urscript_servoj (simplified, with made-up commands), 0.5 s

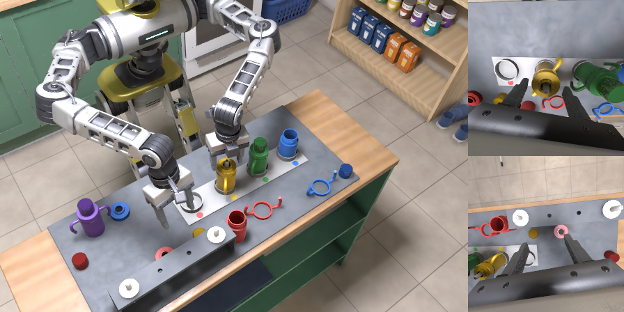R joints 109 33 -108 65 -78 76 22, 609 -237 202, 24 4 -97, 14 -99 0, 70. L joints 100 4 -102 66 -77 84 -134, 505 -14 136, 0 1 -100, 24 97 1, 68. Torso joints 390. Base. Camera 1141 -494 1185, -48 38 -79, 58 81 4
right: servoj([1.8957, 0.5770, -1.8929, 1.1322, -1.3554, 1.3314, 0.3835])
right: rq_move(93)
left: servoj([1.7397, 0.0704, -1.7753, 1.1470, -1.3402, 1.4719, -2.3376])
left: rq_move(97)
set_torso([0.390])
set_base([0.000, 0.000, 0.0000])

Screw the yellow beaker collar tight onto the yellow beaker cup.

left: servoj([1.7722, 0.0634, -1.8279, 1.1518, -1.2909, 1.4406, -1.2064])
left: rq_move(157)
set_base([0.000, 0.000, 0.0002])
